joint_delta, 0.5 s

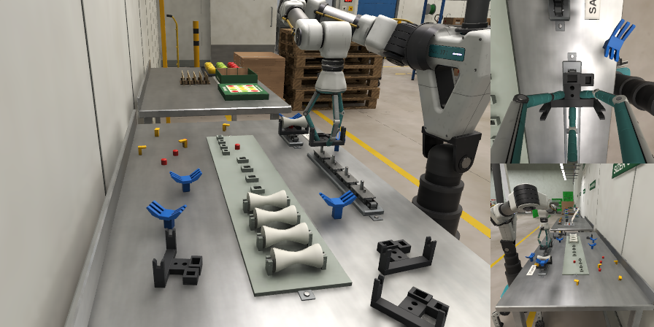R joints 122 49 -115 131 -79 76 116, 340 -130 80, -1 0 -100, -78 63 1, 31, tips 0 -23 199, 20 11 199, -17 10 199. Torso joints 293. Base. Camera 935 832 438, -31 -88 -37, -94 33 2

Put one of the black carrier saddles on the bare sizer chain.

R493494496499491497505485t500508498i489490496m506496498 B500500500
